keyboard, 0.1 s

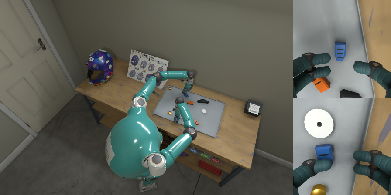R 203 1392 838, -3 99 -11, -28 -11 -95, 33, tips 0 -25 129, 12 24 131, -12 25 131. L 330 1354 1112, 0 100 0, 71 0 70, 34, tips 0 26 130, 12 -25 131, -12 -25 131. Base. Camera 2211, -4 79 62, 100 5 0

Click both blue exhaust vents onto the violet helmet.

R> d1 r4 w1 z3 thumb 0 -1 1
